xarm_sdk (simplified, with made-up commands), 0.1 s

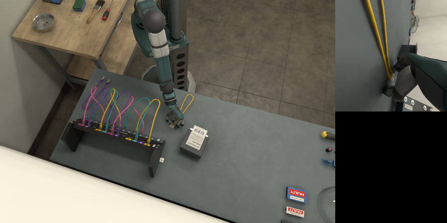R 116 593 842, 54 42 -73, -63 78 -1, 11, tips 18 28 107, 18 64 108, 6 45 63. Base. Camera 218 1001 2090, -8 -37 -93, -95 32 -5
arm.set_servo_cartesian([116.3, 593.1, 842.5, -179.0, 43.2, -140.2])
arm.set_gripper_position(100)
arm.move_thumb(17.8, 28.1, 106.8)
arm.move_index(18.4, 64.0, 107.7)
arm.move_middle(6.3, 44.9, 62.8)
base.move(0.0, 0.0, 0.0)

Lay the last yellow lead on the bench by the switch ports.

arm.set_servo_cartesian([116.7, 593.1, 842.4, -179.0, 43.2, -140.2])
arm.set_gripper_position(70)
arm.move_thumb(17.8, 28.6, 106.3)
arm.move_index(18.4, 63.0, 107.2)
arm.move_middle(6.3, 44.8, 62.7)
